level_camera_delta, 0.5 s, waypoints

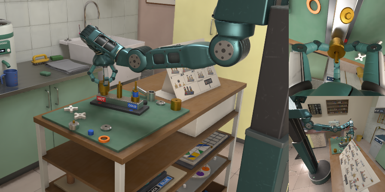R -167 465 1367, 0 100 1, -69 1 -72, 41, tips 0 -30 137, 24 14 136, -24 14 136. Base. Camera 568, 1 35 94, 100 -4 0

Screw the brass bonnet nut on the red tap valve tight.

R500501500500446501507t500496501i503501501m497502500 B500500500
